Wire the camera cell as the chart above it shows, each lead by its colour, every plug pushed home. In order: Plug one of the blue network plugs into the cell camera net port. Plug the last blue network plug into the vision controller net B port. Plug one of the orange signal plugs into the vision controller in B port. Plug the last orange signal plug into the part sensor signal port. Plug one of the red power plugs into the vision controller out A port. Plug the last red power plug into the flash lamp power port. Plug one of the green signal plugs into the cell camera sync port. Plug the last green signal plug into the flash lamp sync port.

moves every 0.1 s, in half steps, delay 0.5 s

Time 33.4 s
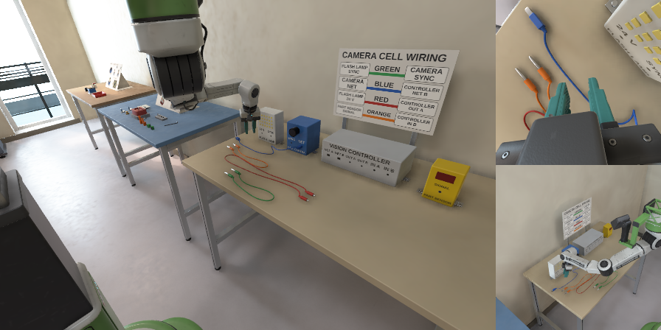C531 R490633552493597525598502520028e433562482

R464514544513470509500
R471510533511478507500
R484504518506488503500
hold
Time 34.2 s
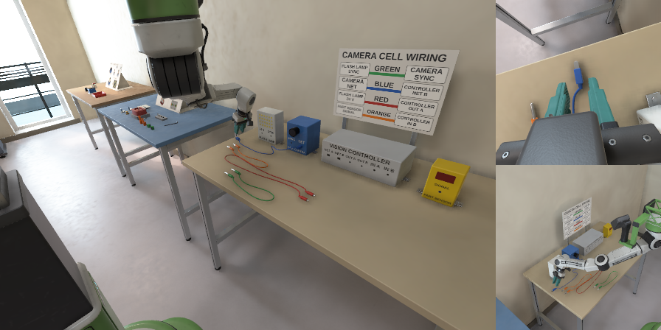C531 R474640572472589536579500561028e446562485

R491536513
R493548511
R495546507
R498536502
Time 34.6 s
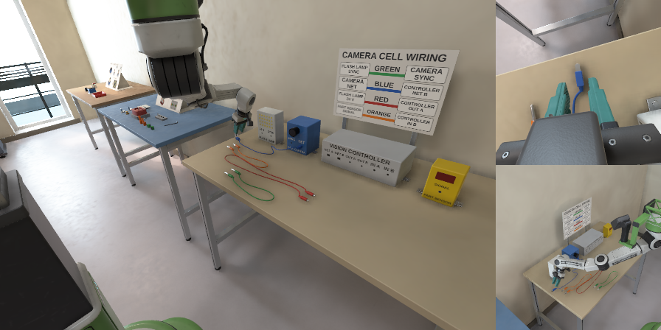C531 R474640572472589536579500561028e447562485

R500524500
hold
R500504498
hold
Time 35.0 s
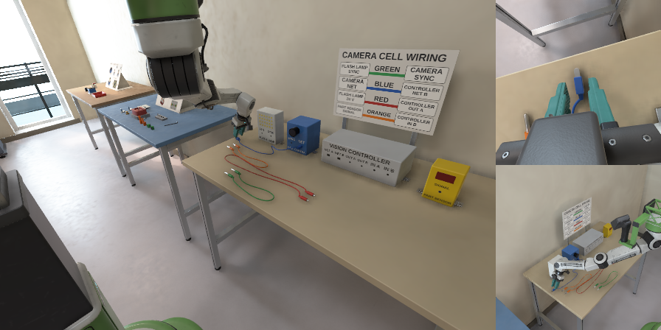C531 R473648575471589536579500561028e453563485

R500500500500500500472
hold
hold
hold
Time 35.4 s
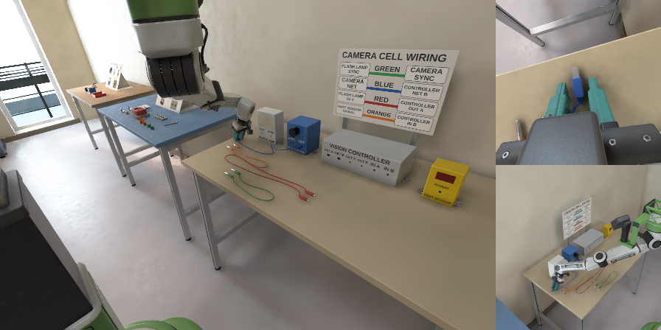C531 R472652575471589536579500561028e458565484

hold
hold
hold
hold
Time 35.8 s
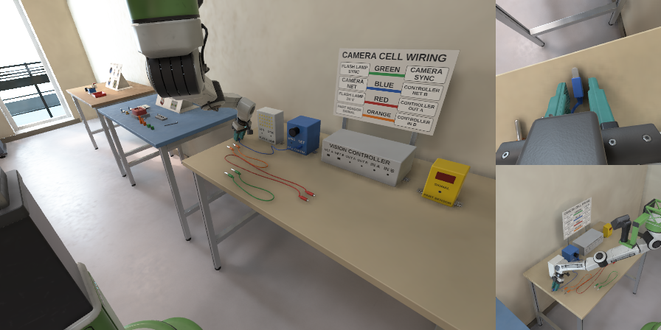C531 R472652575471589536579500561026e458565484

R501466494500502500500
R504436483498506502500e426482504
R516432460491516507500e426478502
R532450436485526514500e444482500
R539460426484530518500
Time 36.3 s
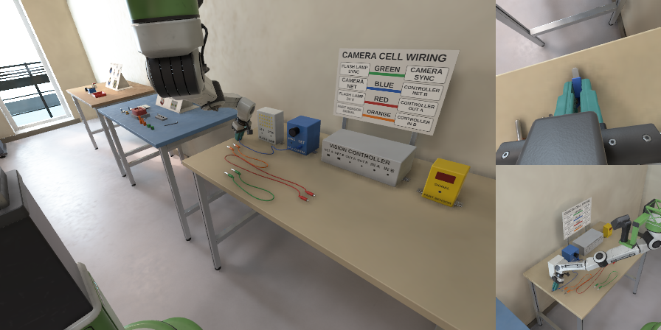C531 R472652575471589536579500561011e458565484

R539462426484532518500
R541468425484532520500
R543470425486532522500
R545472427488532523500e505478510
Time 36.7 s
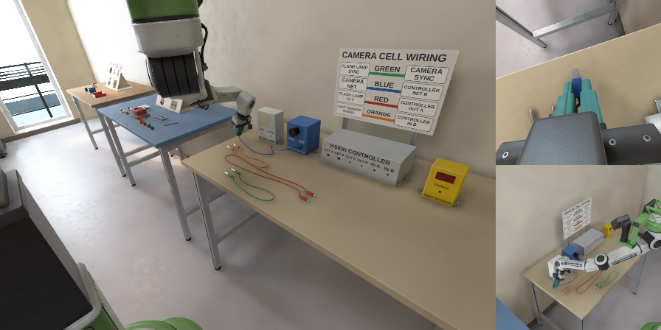C531 R474643571471589536582503557011e447562485

R547476427490532523500e511478511
R549480429492532523500e519482510
R549484429494532523500e529486511
R551486430496532524500
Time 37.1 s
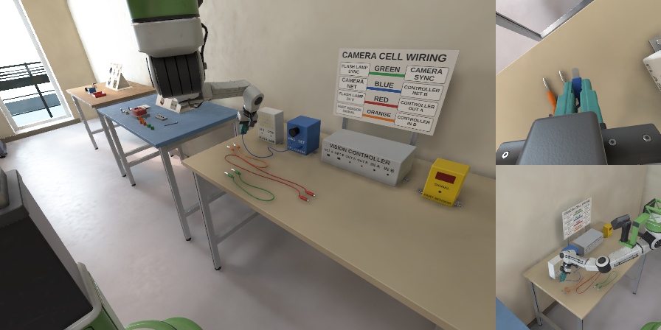C531 R482635555468588534591519536011e439560485

R553488430496532524500
R553488432498532524500
R554490434500532522500e553490509
R554490436504532522500e559488508
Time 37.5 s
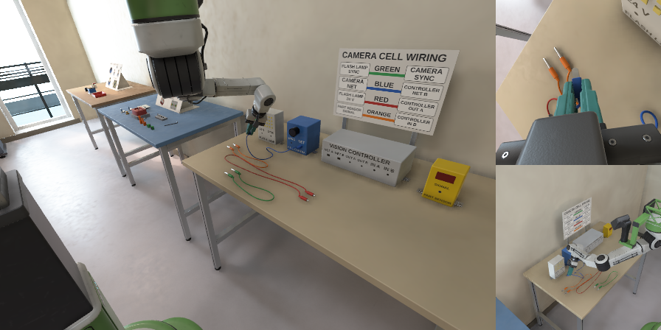C531 R491630540462585537593536513011e440556486

R554490438506532521500e563490506
R556490440506532521500e573484505
R556490442508532521500e589470503
R556490442510532521500e600458500
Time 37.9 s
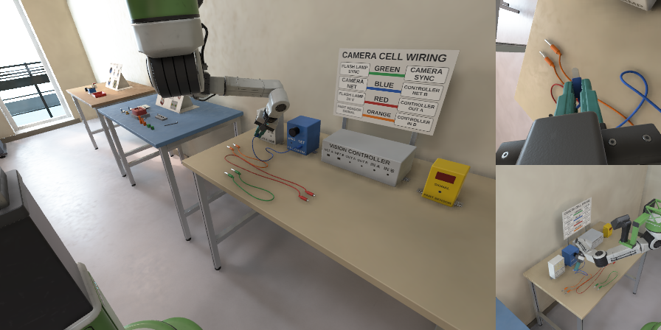C531 R502628526458579545585551491011e449554488

R557492444510532521500e600460494
R559492444512532519500e607468483
R559490446514532517500e598474478
R559490448514532517500e588488473
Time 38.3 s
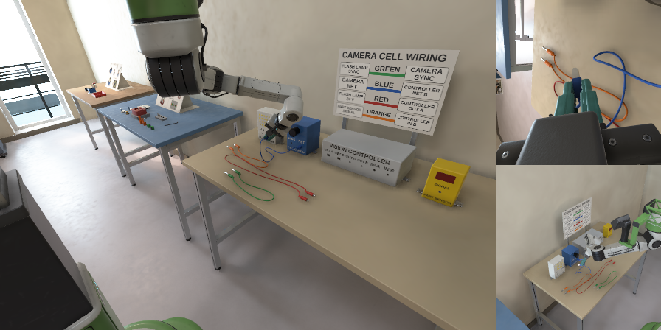C531 R513626512459570558572564474011e462551489

R557492450516532514500e581500468
R550492455513528513500
R539492464511522509500
R522496482507512505500
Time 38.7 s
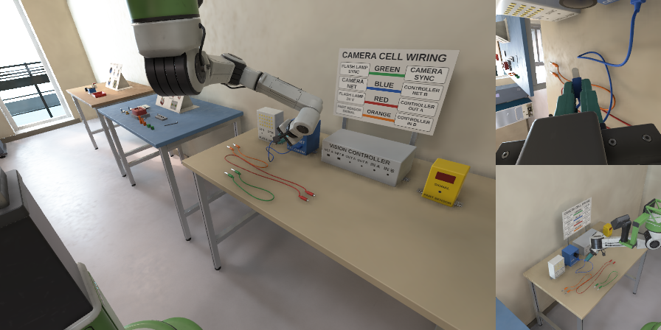C531 R524624500465558573554576465011e483543487

hold
hold
hold
hold
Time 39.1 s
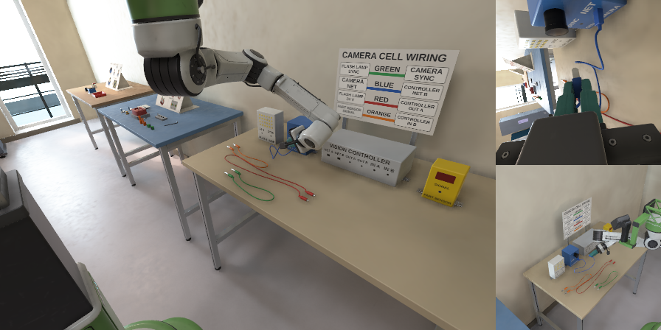C531 R536622490477547585538585463011e500542481

hold
hold
B503496500
B509485500
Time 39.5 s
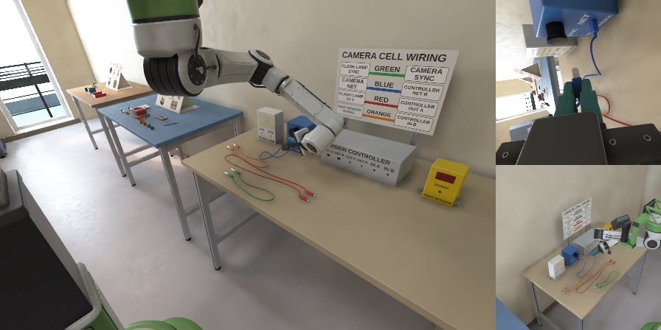C531 R539622487481544588534587464011e503543479

B517472500
B523463500
B524460500
B522463500
B518471500
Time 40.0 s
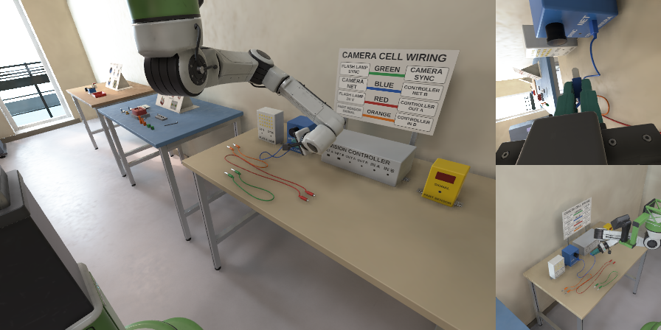C531 R540622487481544588534587464011e504543479

B511483500
hold
hold
hold
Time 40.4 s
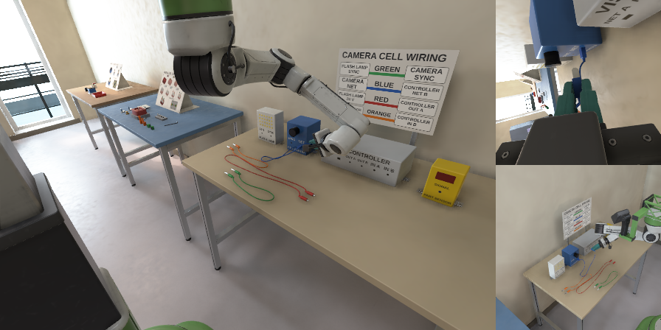C531 R559622482481544588534587464011e521543474

hold
R500498498
hold
hold
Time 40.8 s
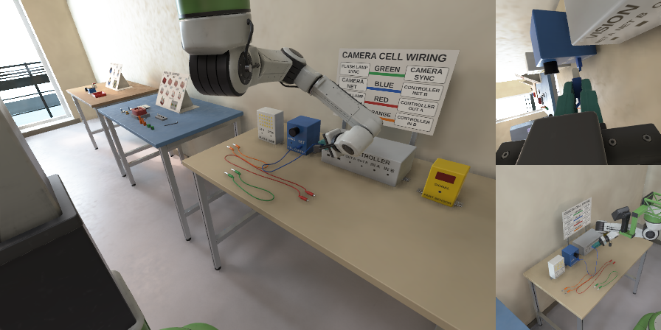C531 R565622480481544588534587464011e530543471

R502502500
R508516497507500507500
R516532494514500515500
R523544492518500518500
R527548491520500520500
R529550489520500520500
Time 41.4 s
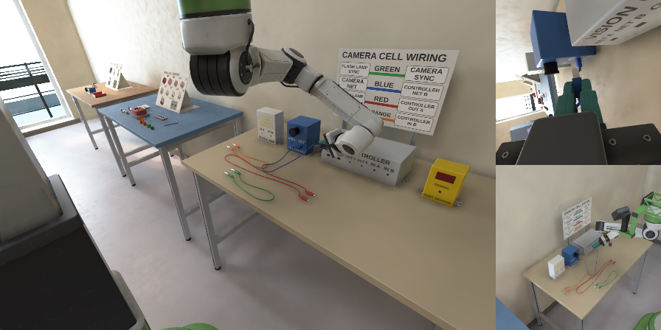C531 R566622480481544588534587464011e530543471

R529550491522500520500
R527548493520502518500
R528542495518502518500
R524530502514502515500
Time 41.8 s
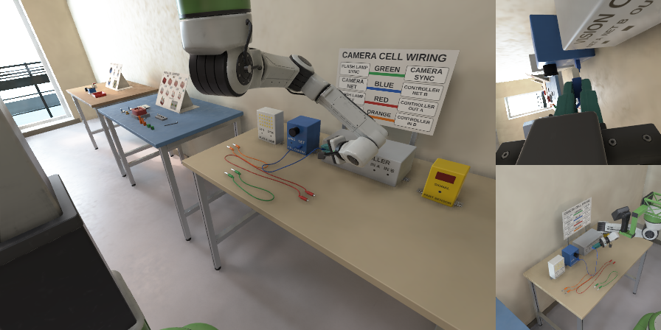C531 R569628479477535591526592472011e537550465

R521516508511502511500
R511506509
R504502504
hold
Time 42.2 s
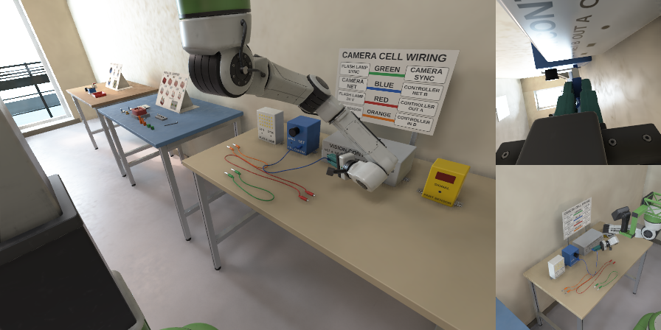C531 R575638477473516595513598487011e547564450

hold
hold
hold
R502500504
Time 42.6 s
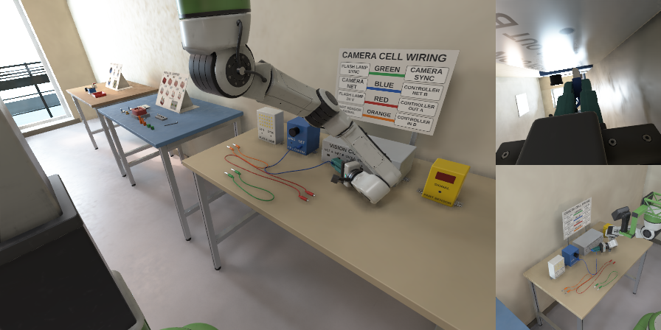C531 R579643478473506596505600495011e550571441

R507500505
R509500507
R507500507e507498491
R507500507
R509498507
R509500507
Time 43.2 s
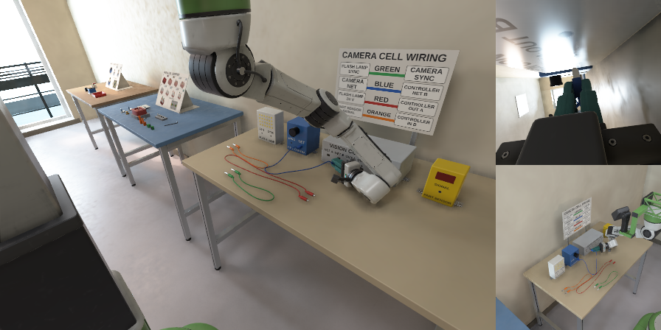C531 R579643478473506596505600495011e550571441

R509500511
R511500513
R512500515
R514500515
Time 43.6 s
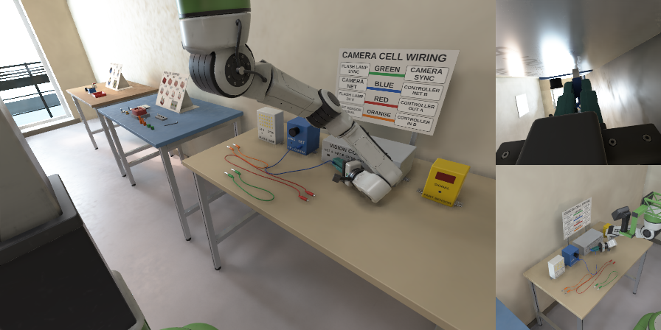C531 R581643480473506596505600495011e551571439

R514500517
hold
R509500511
hold
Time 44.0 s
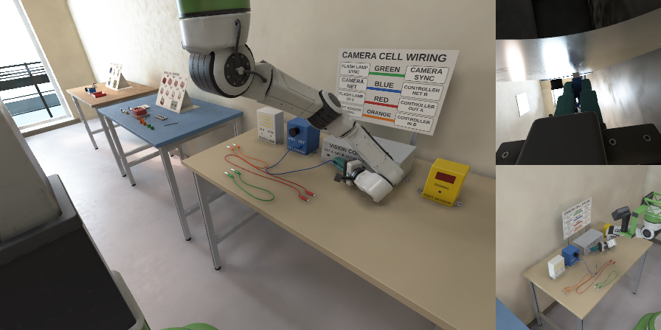C531 R582643481472506596505600495011e552571438

hold
R502500504
R498500500
R496500498
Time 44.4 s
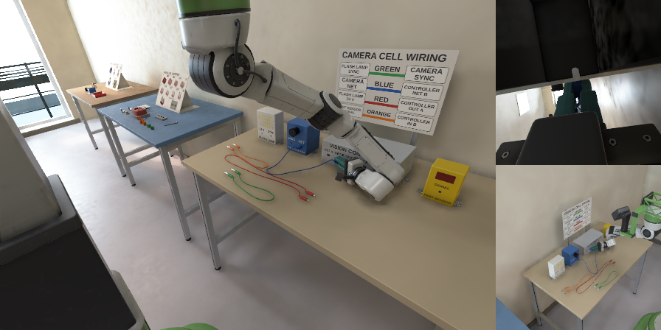C531 R583643482471506596505600495011e552572437

hold
hold
R498500498500498500514
R500500500500498500511
hold
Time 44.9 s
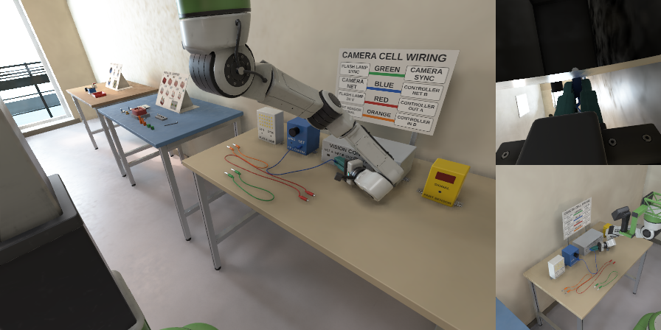C531 R583643482473506596505600495011e552571438

hold
hold
hold
hold
R504498481
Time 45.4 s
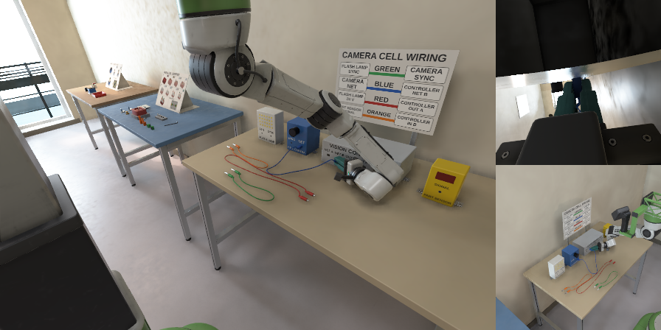C531 R583643482473506596505600495011e552571438

R508496461498500500506
R503486451494502499500
R492472457487500495500e503458532
R470458465479494490500e496430559
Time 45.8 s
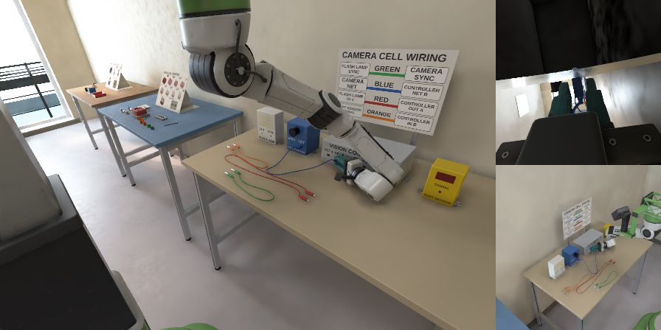C531 R583643482473506596505600495022e552571438

R449452475473488489500e483416574
R429460497474480487500
R419474518478474486500
R416484529482468484500e433468573
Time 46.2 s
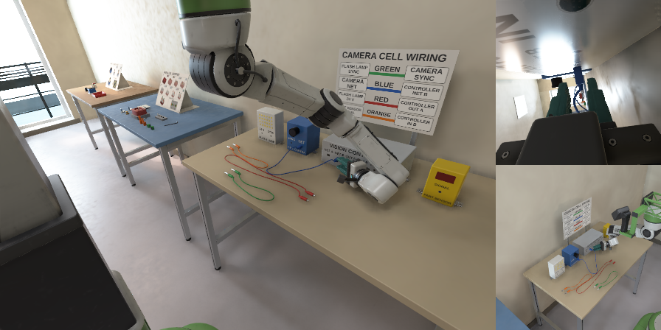C531 R583641474474509596506600492028e553570438

R419486532484468484500e440462562
R421488530484468484500e432460561
R419490532484468482500e420468561
R421490534486468479500e409474558
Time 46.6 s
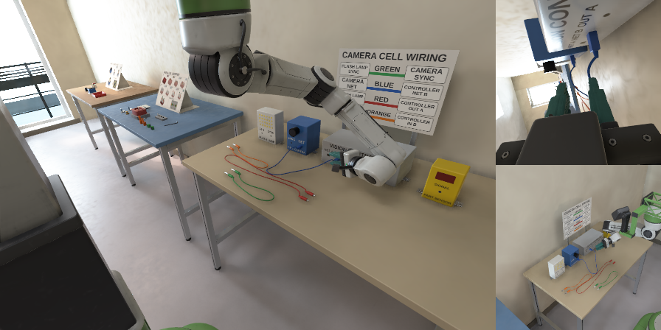C531 R572633471466529590516596475028e549556452

R423492534488470479500e405476552
R425492536490470479500
R428494540490470479500
R430494541490470477500
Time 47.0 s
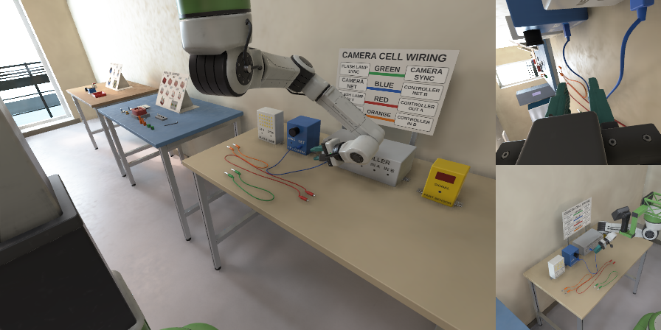C531 R555630478452544576533589469028e536548466

R432496543492470477500e398476525
R434498547496470476500
R439500549496470476500
R439502551498470476500e394502503
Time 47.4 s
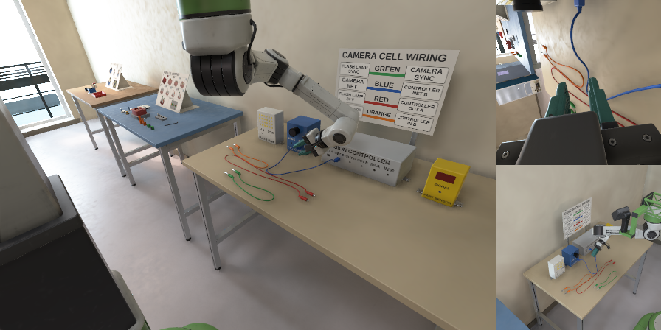C531 R539629486445558560553580471028e516543478

R439502553499472474500e393512495
R439506555501472474500e396514489
R439506556502472476500e408508485
R441508556504472476500e422504484
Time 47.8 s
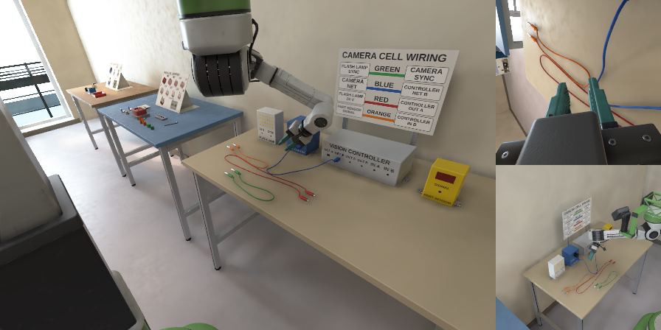C531 R526628495445571544571568480028e495539484

R442508558506472475500
R440512558507472475500
R440514560509472475500
R440516560512472477500e443516476
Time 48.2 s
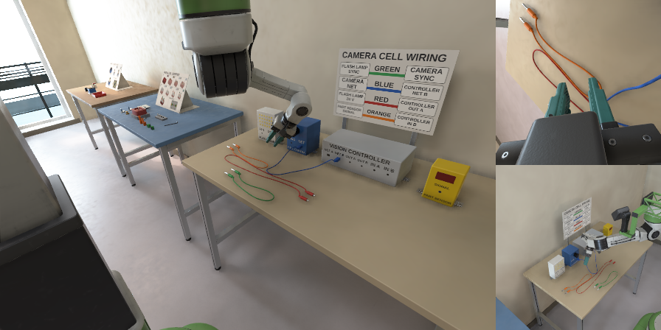C531 R513629507451581532585553496028e473540483

R438518563514472476500e454514479
R436520563514472478500
R436520565516472478500
R438522565518472478500
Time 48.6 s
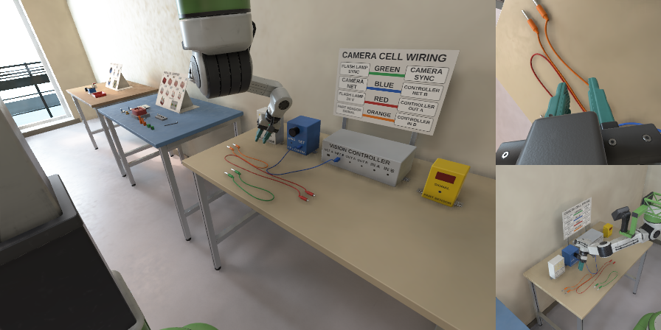C531 R501632519460588526591537516028e457542480

R436520565518474482500e474526479
R445518556517478486500e484518486
R458514544515482488500e491514491
R478508524509490493500
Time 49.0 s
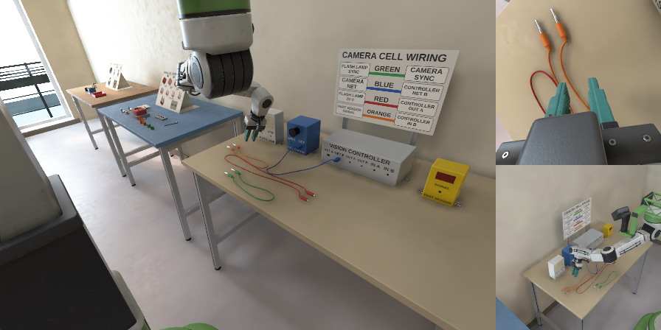C531 R488636533469591526590520538028e446545475

R493500509
R500498500
hold
hold
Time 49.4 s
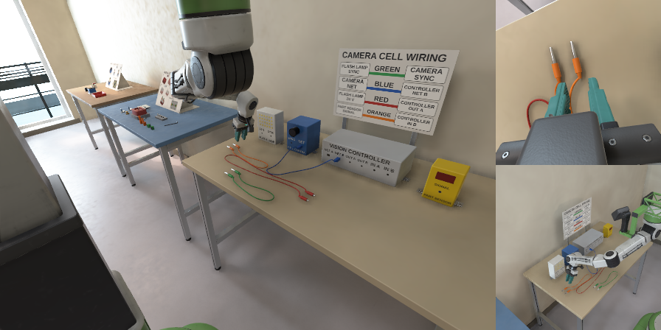C531 R476640546475591532583503555028e441551471

hold
hold
R504498500
hold
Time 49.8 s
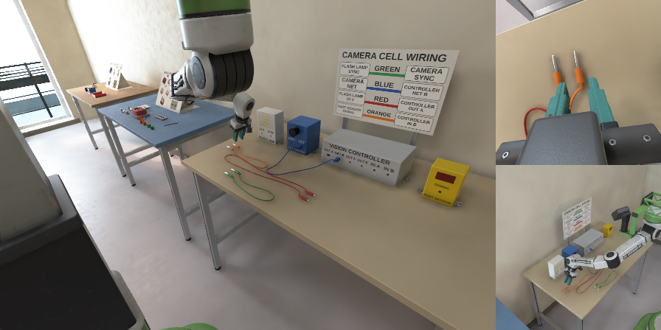C531 R474640548476591534582500558028e440552470

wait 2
R495516507500498500500
R489534515500496500500
R489548513500496500500
R491548509500496500472
R496538502
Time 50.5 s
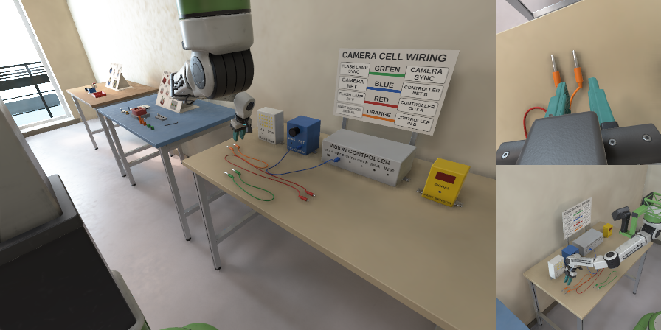C531 R475640548476591534582500557028e440552470

R500524502
R500512500
hold
hold
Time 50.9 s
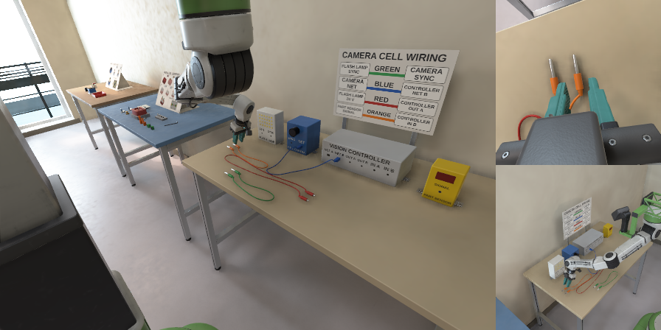C531 R473646550476591533581500559028e444556471

hold
hold
hold
R504468496500502500500
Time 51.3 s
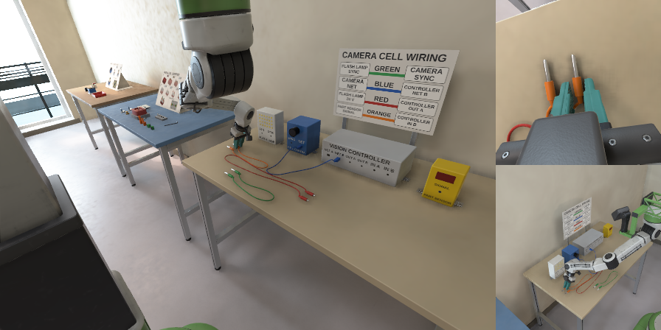C531 R473652551475591533580500560014e446560471

R515438486500506500500e472456503
R541436466500512500500
R566456441500520500500
R583468429500526500500
R585470425498528500500e490476501
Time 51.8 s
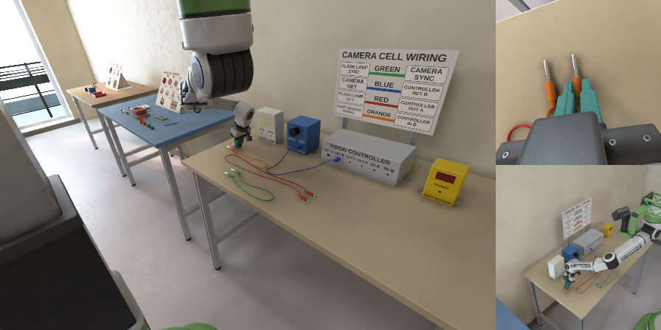C531 R473652551475591533580500560011e446560471

R587472425498528500500e499476506
R587474425500526500500e507480509
R587476425500526500500e515486512
R587478425498528500500e520490514
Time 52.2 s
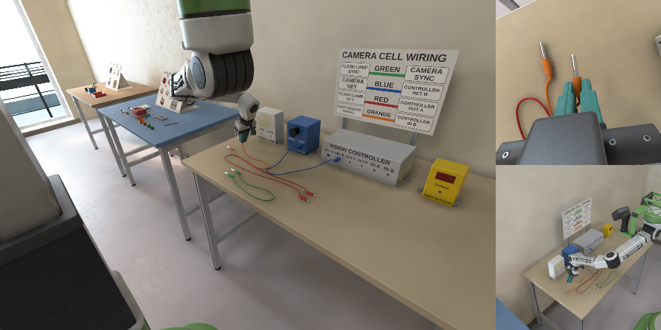C531 R483641542479591536586500551011e440552470

R589482423498528500500e526496515
R589484423500528500500e534498519
R589488423500528500500e540500520
R587490423500528500500e548502521
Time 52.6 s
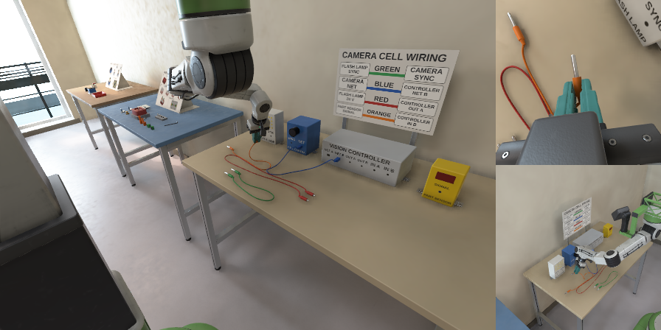C531 R500635526486591540594500533011e439548471

R589492423500526500500e555506523
R589496423500526500500e563512522
R589498423500528500500e568516519
R589498423500528500500e574512518
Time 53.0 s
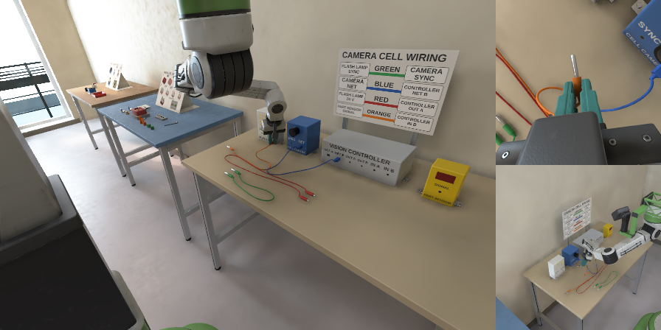C531 R518631509495591541599500513011e444546474

R589500423500528500500e580514516
R589502423500528500500e584518512
R588504421500528500500e587520507
R588506421500528498500e591516503
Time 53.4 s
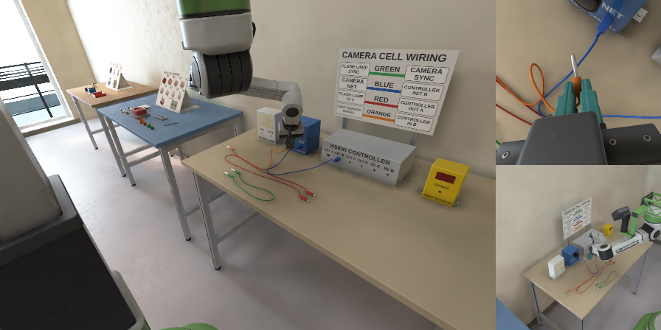C531 R537630493503591542600500493011e456548478

R588506421500528498500
R588506421500528500500
R588508421500528500500e595516488
R589508423500528500500e597514482
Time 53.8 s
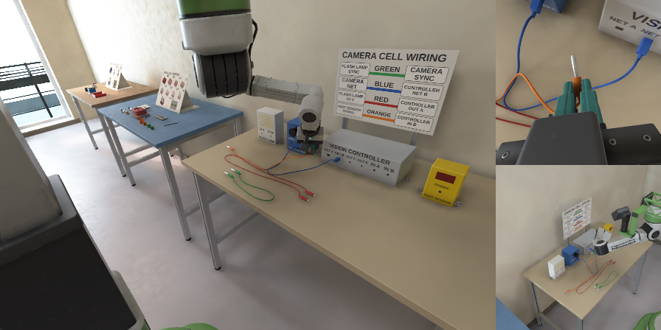C531 R555630476511591540596500473011e472551481

R586510421500528500500e594514476
R586510421500528498500e591514470
R589510423500528498500e589512467
R587516429498526500500e585512463
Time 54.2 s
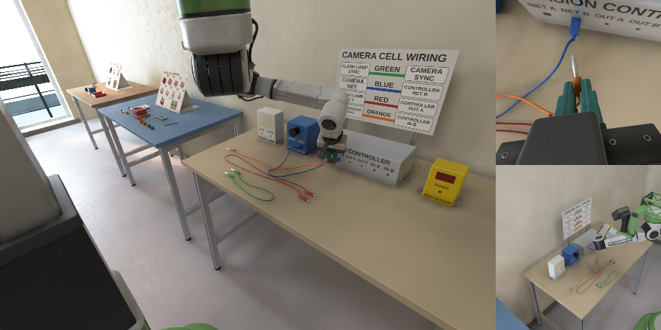C531 R573632459519591537589500454011e492555480

R578532460500520500500
R566542495500512498500
R550536519500506498500
R535522527
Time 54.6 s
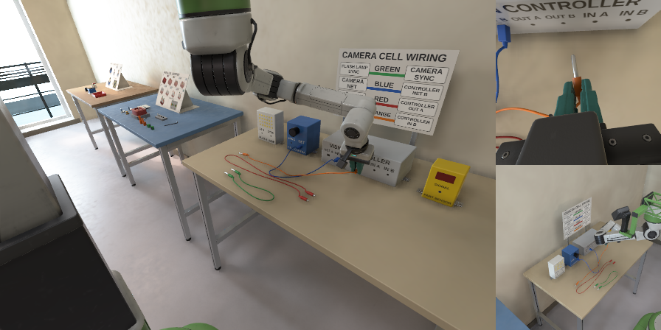C531 R591634442526591533578500437011e512558475

R518508520
hold
hold
hold
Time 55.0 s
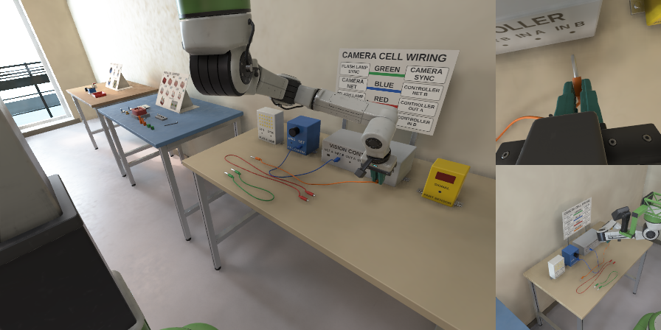C531 R607641435530591529569500428011e526561468

hold
hold
R498500500
hold
hold
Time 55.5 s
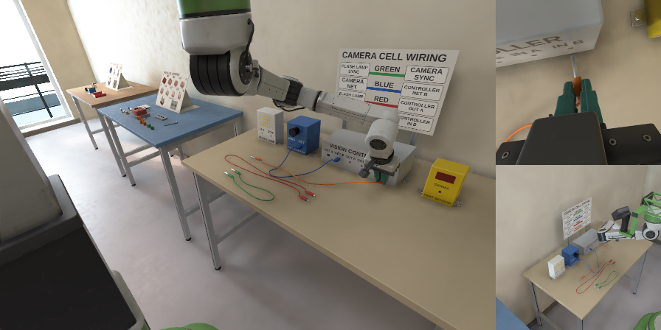C531 R610643438530591529569500427011e528563466

hold
R500500502
R505498506
R507498507
R509498507
R509500507
R507500507e506494499
R507498505
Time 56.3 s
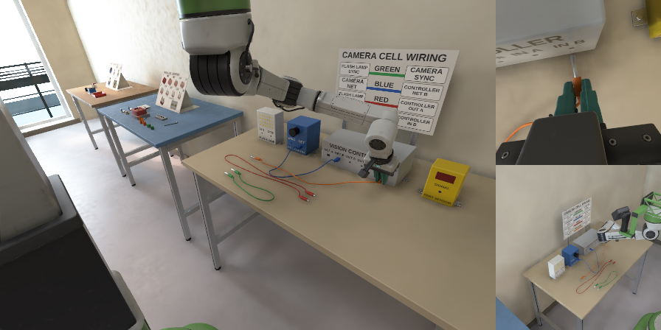C531 R610643439530591529569500428011e527563466

R507498507
R507498509
R507498507
R509498507
